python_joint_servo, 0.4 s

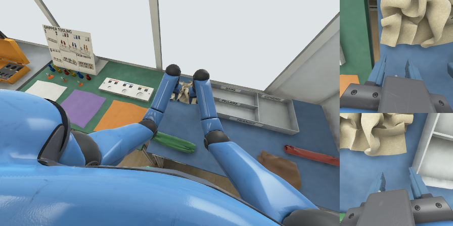R joints -24 37 70 -3 -103 0, 614 8 79, 8 -2 -100, 38 -92 5, 54. L joints -7 29 84 -2 -109 -2, 610 158 79, 8 2 -100, -14 -99 -3, 44. Torso joints 665. Base. Camera 96 20 755, 49 15 -86, 29 -96 0
right.servo_j([-0.416, 0.652, 1.220, -0.051, -1.806, 0.009])
right.gripper.move(0.054)
left.servo_j([-0.120, 0.506, 1.473, -0.028, -1.899, -0.033])
left.gripper.move(0.044)
torso.move(0.665)
base.move(0.000, 0.000, 0.000)

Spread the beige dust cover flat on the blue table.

right.servo_j([-0.404, 0.783, 0.975, -0.017, -1.722, 0.132])
left.servo_j([-0.092, 0.607, 1.295, -0.005, -1.862, 0.087])
